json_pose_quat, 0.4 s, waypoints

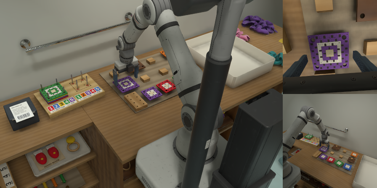R 638 -49 65, 5 0 -100, 0 -100 0, 110. Base. Camera -419 578 994, 63 -43 -64, -55 -83 2
{"arm": {"position": [0.638, -0.049, 0.065], "rotation": [0.001, 1.000, 0.001, 0.025], "gripper": 0.110}, "base": [0.000, 0.000, 0.000]}

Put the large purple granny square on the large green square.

{"arm": {"position": [0.638, -0.049, 0.041]}}
